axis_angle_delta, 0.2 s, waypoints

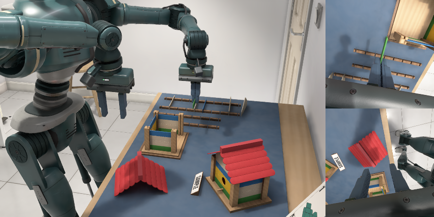R 354 -207 1083, -2 9 -100, -99 -17 0, 40. L 453 168 979, 1 0 -100, -98 -17 -1, 1. Base. Camera 813 -945 1513, -36 82 -44, 92 39 -1

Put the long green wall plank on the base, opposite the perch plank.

right position: 0.0 0.0 0.0
left position: -1.1 -5.4 0.0; rotation: -0.98 -0.15 -0.14 0.2; gripper: 0.0
base: 0.0 0.0 0.0
